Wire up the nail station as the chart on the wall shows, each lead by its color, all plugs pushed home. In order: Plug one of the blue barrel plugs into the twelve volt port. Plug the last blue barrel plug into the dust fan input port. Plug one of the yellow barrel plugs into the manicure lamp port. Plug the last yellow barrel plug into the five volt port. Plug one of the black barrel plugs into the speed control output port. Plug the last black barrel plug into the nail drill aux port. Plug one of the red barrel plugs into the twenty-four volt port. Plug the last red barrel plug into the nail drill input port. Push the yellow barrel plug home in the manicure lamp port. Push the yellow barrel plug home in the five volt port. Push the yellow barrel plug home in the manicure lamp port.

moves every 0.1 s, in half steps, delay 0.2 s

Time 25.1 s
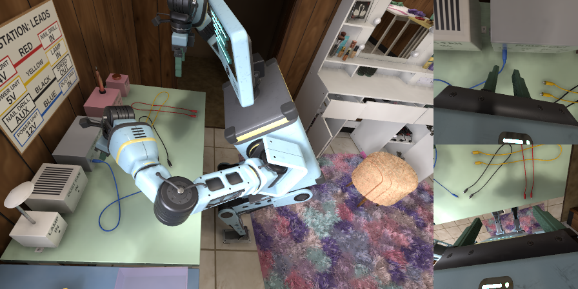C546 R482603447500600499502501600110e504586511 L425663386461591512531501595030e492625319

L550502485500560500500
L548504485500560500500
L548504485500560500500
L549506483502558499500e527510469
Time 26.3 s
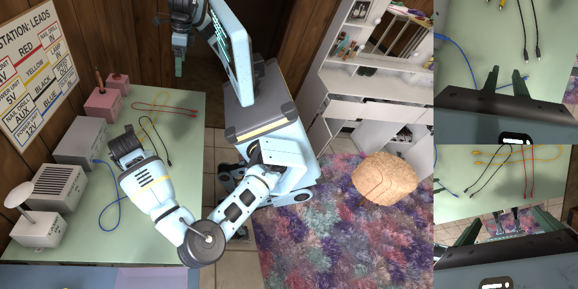C546 R482603447500600499502501600110e504586511 L457665375503591541600501492030e508635300

L545510481500560500500e500506500
L539516483499558498500
L530520484499556498500
L519524489500546500500
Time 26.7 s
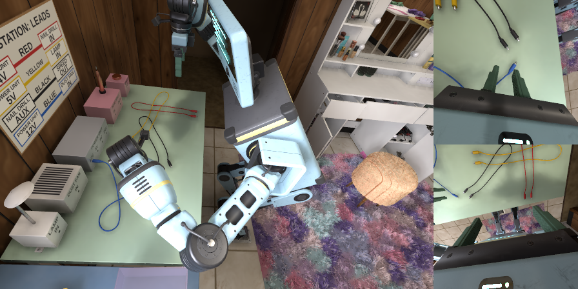C546 R482603447500600499502501600110e504586511 L467667370521591536586500449030e509636299

L508518494500534500500
L503514498500522500500
L502508499498512501500
hold
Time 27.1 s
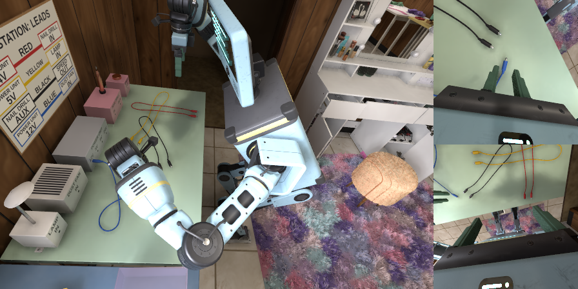C546 R482603447500600499502501600110e504586511 L469671369530590530570500429030e507639300

L500500500500502500500
hold
hold
L504522507500498500500
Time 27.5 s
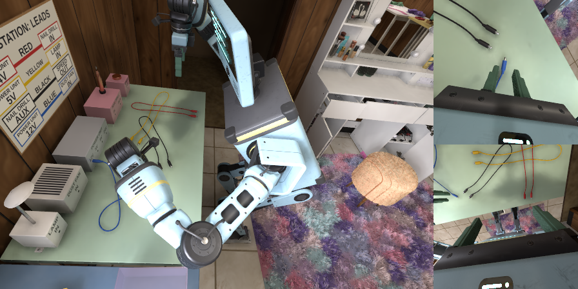C546 R482603447500600499502501600110e504586511 L469671369531591528567500426030e506639301

L509540513500496500500
L508546512e503512498
L503540505500498500500
L501528502
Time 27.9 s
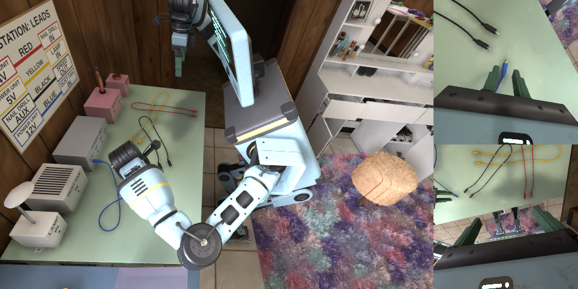C546 R482603447500600499502501600110e504586511 L471677370531591529569500427030e507641301

L500518500
hold
hold
L500502500500500500470
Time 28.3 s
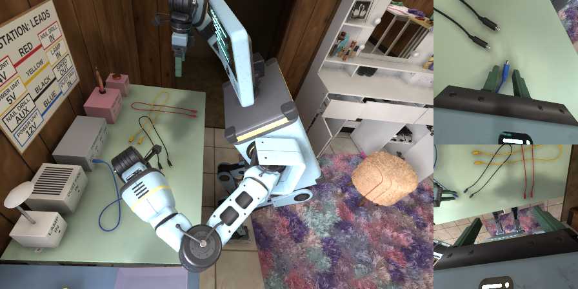C546 R482603447500600499502501600110e504586511 L471682371531591529569500428030e507643300

hold
hold
hold
hold
hold
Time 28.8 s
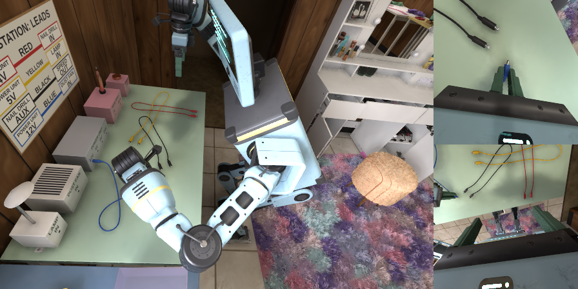C546 R482603447500600499502501600110e504586511 L471682371531591529569500428010e507643300

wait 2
L498474501500488500500
L497446502500476500500
L487432502500460500500
L476438504500448500500
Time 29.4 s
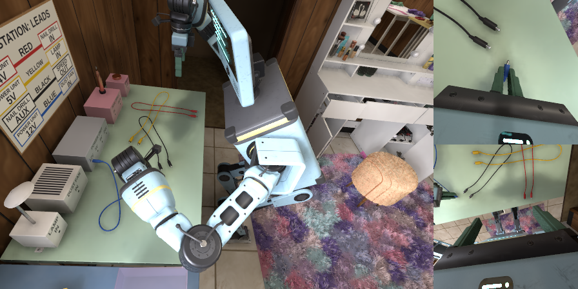C546 R482603447500600499502501600110e504586511 L471678371529591531573500432010e508641299

L463456503500442500500e510474493
L457476500502440499500
L454492500503440501500
L454498500501440502500
